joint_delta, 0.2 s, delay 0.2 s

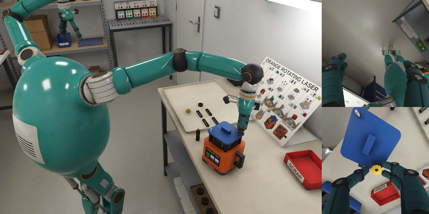R joints 98 46 103 76 83 94 67, 268 -700 184, 0 -1 -100, 98 19 0, 28, tips 0 -23 145, 12 22 146, -12 22 146. L joints 129 94 -79 114 -51 111 -36, 300 300 391, 0 0 -100, 0 -100 0, 126, tips 0 75 145, 12 -74 147, -12 -74 147. Torso joints 484. Base. Camera -486 -869 772, 67 49 -55, 57 -82 -3

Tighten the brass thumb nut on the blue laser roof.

R517506515493478482001501t500500500i500500500m500499500 B500500500
